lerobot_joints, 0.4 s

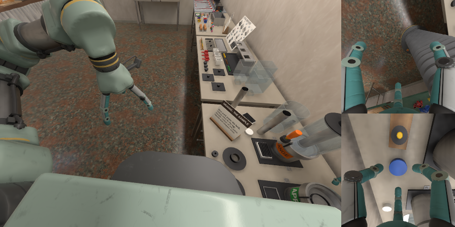R joints 95 91 -147 55 -69 58 54, 178 -769 896, 0 1 -100, 50 86 1, 72, tips 0 -45 146, 38 22 147, -38 22 147. L joints 99 44 -71 132 -115 131 -46, 337 182 1222, 0 0 -100, 0 -100 0, 142, tips 0 82 147, 71 -41 147, -71 -41 147. Torso joints 500. Base. Camera 96 5 1526, 59 6 -81, 10 -100 0
{"right_j1.pos": 95.3, "right_j2.pos": 91.3, "right_j3.pos": -147.3, "right_j4.pos": 55.0, "right_j5.pos": -68.9, "right_j6.pos": 58.0, "right_j7.pos": 54.5, "right_grip.pos": 51, "right_thumb_x.pos": 0.0, "right_thumb_y.pos": -45.1, "right_thumb_z.pos": 146.4, "right_index_x.pos": 37.8, "right_index_y.pos": 22.1, "right_index_z.pos": 146.8, "right_middle_x.pos": -37.8, "right_middle_y.pos": 22.0, "right_middle_z.pos": 146.6, "left_j1.pos": 99.3, "left_j2.pos": 44.5, "left_j3.pos": -70.8, "left_j4.pos": 132.3, "left_j5.pos": -114.7, "left_j6.pos": 130.8, "left_j7.pos": -45.7, "left_grip.pos": 100, "left_thumb_x.pos": 0.0, "left_thumb_y.pos": 82.0, "left_thumb_z.pos": 146.6, "left_index_x.pos": 71.1, "left_index_y.pos": -41.0, "left_index_z.pos": 146.5, "left_middle_x.pos": -71.1, "left_middle_y.pos": -41.1, "left_middle_z.pos": 146.5, "t1.pos": 500.4, "forward.pos": 0.0, "left.pos": 0.0, "turn_left.pos": 0.0}

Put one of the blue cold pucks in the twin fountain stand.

{"right_j1.pos": 66.8, "right_j2.pos": 79.6, "right_j3.pos": -144.3, "right_j4.pos": 45.8, "right_j5.pos": -31.8, "right_j6.pos": 48.1, "right_j7.pos": 40.8, "right_grip.pos": 58, "right_thumb_x.pos": 0.0, "right_thumb_y.pos": -48.6, "right_thumb_z.pos": 146.4, "right_index_x.pos": 42.2, "right_index_y.pos": 24.9, "right_index_z.pos": 146.7, "right_middle_x.pos": -42.1, "right_middle_y.pos": 24.8, "right_middle_z.pos": 146.9, "left_j1.pos": 99.4, "left_j2.pos": 44.5, "left_j3.pos": -70.6, "left_j4.pos": 132.5, "left_j5.pos": -114.6, "left_j6.pos": 130.9, "left_j7.pos": -45.5, "left_grip.pos": 100, "left_thumb_x.pos": 0.0, "left_thumb_y.pos": 82.0, "left_thumb_z.pos": 146.6, "left_index_x.pos": 71.1, "left_index_y.pos": -41.0, "left_index_z.pos": 146.5, "left_middle_x.pos": -71.1, "left_middle_y.pos": -41.1, "left_middle_z.pos": 146.5, "t1.pos": 500.4, "forward.pos": 0.1, "left.pos": 0.0, "turn_left.pos": 0.0}
